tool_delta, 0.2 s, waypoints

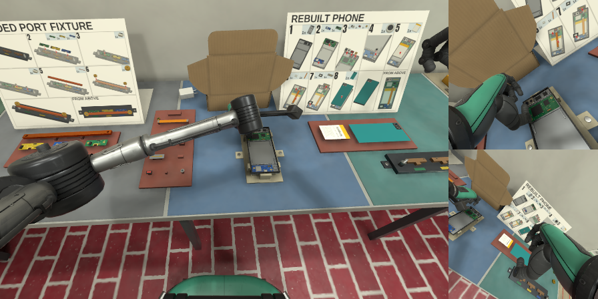R 358 203 293, 0 100 -1, -17 1 98, 24, tips 17 20 106, 16 73 108, 6 44 74, -10 40 66, -21 39 59. L 73 451 424, 8 99 15, 2 15 -99, 11, tips 18 -28 106, 17 -65 108, 7 -43 74, -10 -40 66, -21 -39 59. Base. Head 0 45. Camera 493, 0 80 60, 100 0 0

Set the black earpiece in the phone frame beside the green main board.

R500500500500500500499t500500500i500501500m500500500r500500500l500500500 L494500492500500500499t500500500i500500500m500500500r500500500l500500500 B500500500 E500499
